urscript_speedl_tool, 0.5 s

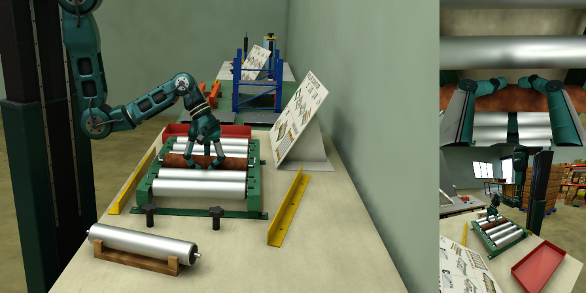R -38 475 1226, 0 100 6, -82 -4 57, 40, tips 0 -21 148, 17 10 147, -39 23 154. Base. Camera 551, 0 32 95, 100 -1 0

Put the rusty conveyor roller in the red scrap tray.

speedl(in_tool([-0.057, 0.040, -0.097, -0.02, -0.04, 0.00]), a=5)
rq_move(209)
set_thumb([0.000, -0.022, 0.013])
set_index([0.028, 0.014, 0.019])
set_middle([-0.029, 0.017, 0.025])
set_base([0.000, 0.000, 0.000])
